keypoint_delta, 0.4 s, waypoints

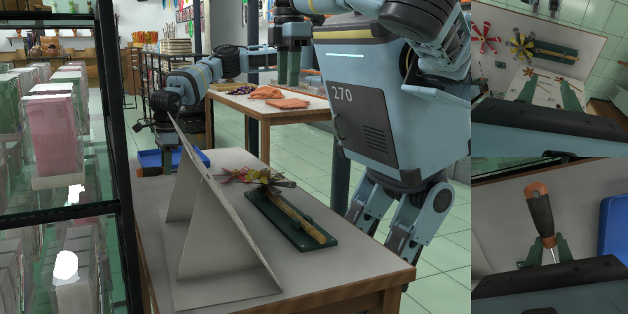R -221 380 1146, -5 100 -4, -39 2 92, 26. L 116 88 891, -1 100 -1, 33 -1 -94, 46. Base. Camera 432, -1 29 96, 100 2 0

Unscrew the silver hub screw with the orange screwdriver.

R550430511516484464528493409 L500500500 B500500500
